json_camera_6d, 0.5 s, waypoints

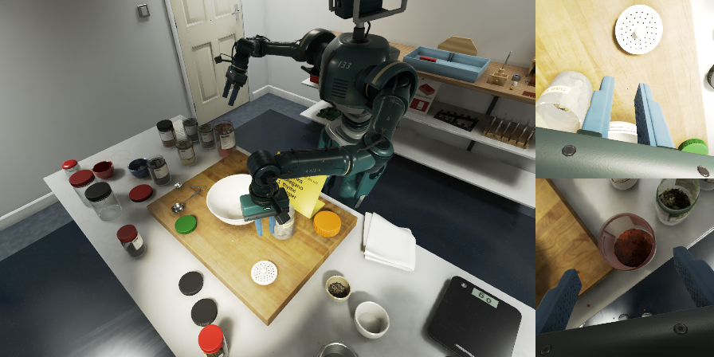R -166 -335 1206, -37 83 42, -35 -55 76, 89. L -6 133 755, 2 74 67, -97 19 -18, 21. Base. Camera 809, -4 -74 -67
{"right": {"position": [-0.166, -0.335, 1.206], "rotation": [-0.858, -0.134, -0.496, -0.353, -0.547, 0.759], "gripper": 0.089}, "left": {"position": [-0.006, 0.133, 0.755], "rotation": [0.261, 0.640, -0.722, -0.965, 0.187, -0.183], "gripper": 0.021}, "base": [0.000, 0.000, 0.000]}

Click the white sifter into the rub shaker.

{"right": {"position": [-0.166, -0.335, 1.206], "rotation": [-0.858, -0.133, -0.496, -0.353, -0.548, 0.759], "gripper": 0.089}, "left": {"position": [-0.006, 0.133, 0.755], "rotation": [0.255, 0.641, -0.724, -0.967, 0.182, -0.180], "gripper": 0.021}, "base": [-0.015, 0.064, -0.097]}
